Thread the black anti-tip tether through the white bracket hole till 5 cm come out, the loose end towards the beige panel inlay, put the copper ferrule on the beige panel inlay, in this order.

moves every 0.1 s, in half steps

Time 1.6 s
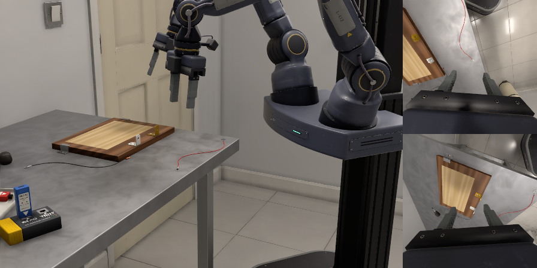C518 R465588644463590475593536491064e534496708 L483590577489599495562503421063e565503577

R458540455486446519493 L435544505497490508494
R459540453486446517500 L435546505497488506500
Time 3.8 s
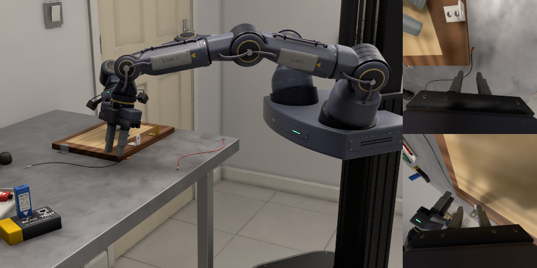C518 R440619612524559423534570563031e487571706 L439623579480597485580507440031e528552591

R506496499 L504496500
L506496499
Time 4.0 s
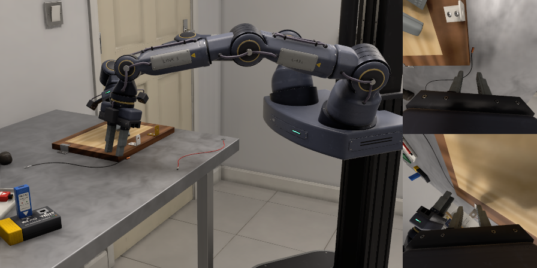C518 R441619612524559423534570563031e487571706 L439623580480597485580507440031e528552591

hold
hold
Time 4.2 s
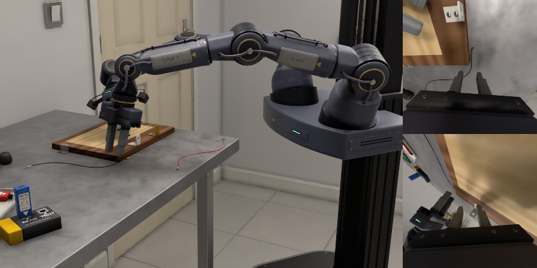C518 R441619612524559423534570563031e487571706 L439623579480597485580507440031e528551591

hold
L504504500500500500483
L504510498
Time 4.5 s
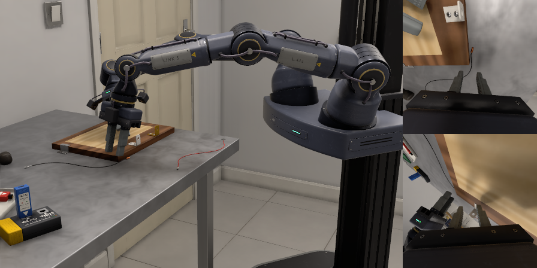C518 R441619612524559423534570563031e487571706 L439623579480597485580507440031e528551591

L504520496
L504526496498500502500
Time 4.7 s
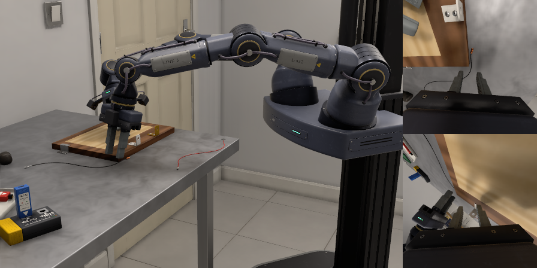C518 R441619612524559423534570563031e487571706 L439625579480597485580507440028e528552591

L506526499
L506518499
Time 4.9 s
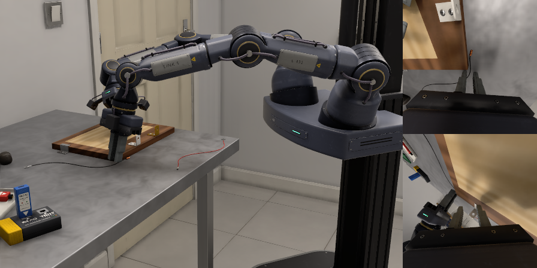C518 R441619612524559423534570563031e487571706 L439628579480597484580507440014e528553591

L504512498
L504506498
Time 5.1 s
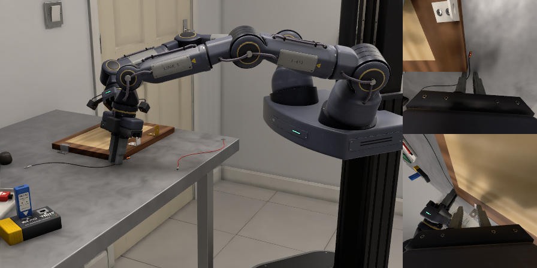C518 R441619612524559423534570563031e487571706 L439630579480597484580507440014e528554591

L504502500
hold
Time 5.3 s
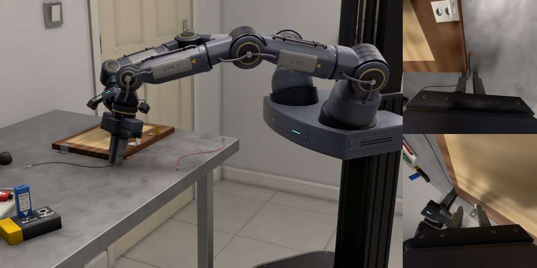C518 R441619612524559423534570563031e487571706 L439630579480597484580507440014e528554591

hold
L504500500500500500486
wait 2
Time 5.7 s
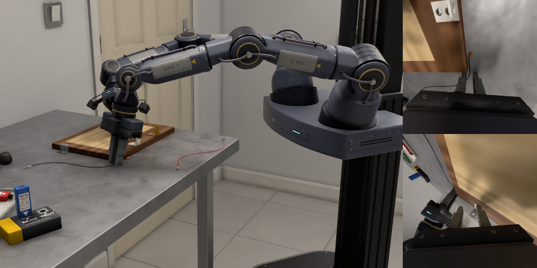C518 R441619612524559423534570563031e487571706 L439630579480597484580507440014e528554591

hold
L502500500502500500500
